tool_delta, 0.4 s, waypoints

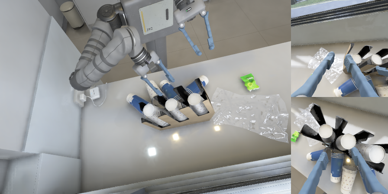R -7 575 345, 47 84 -26, -70 17 -70, 64. L 146 439 404, 36 60 -72, -92 37 -15, 28. Camera 866, -14 88 45, 99 16 0

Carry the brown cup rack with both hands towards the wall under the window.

R449532503490513558500 L496551588500503500500
